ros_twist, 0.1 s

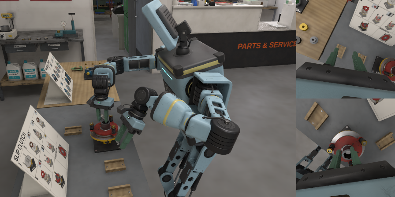R 473 32 173, 1 -1 -100, 87 -48 1, 28. L 427 360 254, 51 11 -86, 20 -98 0, 45. Base. Camera 536 1187 855, -23 -87 -44, -97 24 2

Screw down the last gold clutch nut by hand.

right_twist: {linear: {x: -0.056, y: 0.037, z: -0.005}, angular: {x: 0.02, y: -0.04, z: 2.02}}
right_gripper: {position: 0.028}
left_twist: {linear: {x: 0.000, y: 0.000, z: 0.000}, angular: {x: 0.00, y: 0.00, z: 0.00}}
left_gripper: {position: 0.045}
cmd_vel: {linear: {x: 0.000, y: 0.000}, angular: {z: 0.00}}
